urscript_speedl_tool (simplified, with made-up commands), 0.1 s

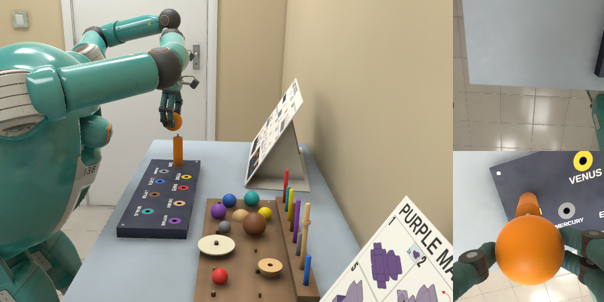R -156 343 1303, -1 100 0, -24 0 -97, 48, tips 0 -33 145, 12 33 147, -12 33 146. L -186 292 1503, 0 100 0, -1 0 -100, 126, tips 0 75 145, 12 -74 147, -12 -74 147. Base. Camera 508, 1 32 95, 100 -3 0

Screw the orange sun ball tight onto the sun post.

right: speedl(in_tool([0.024, -0.003, 0.005, 0.00, 0.00, 0.00]), a=5)
right: rq_move(188)
right: set_thumb([0.000, 0.000, 0.000])
right: set_index([0.000, 0.000, 0.000])
right: set_middle([0.000, 0.000, 0.000])
left: speedl(in_tool([0.000, 0.000, 0.000, 0.00, 0.00, 0.00]), a=5)
left: rq_move(0)
left: set_thumb([0.000, 0.000, 0.000])
left: set_index([0.000, 0.000, 0.000])
left: set_middle([0.000, 0.000, 0.000])
set_base([0.000, 0.000, 0.00])
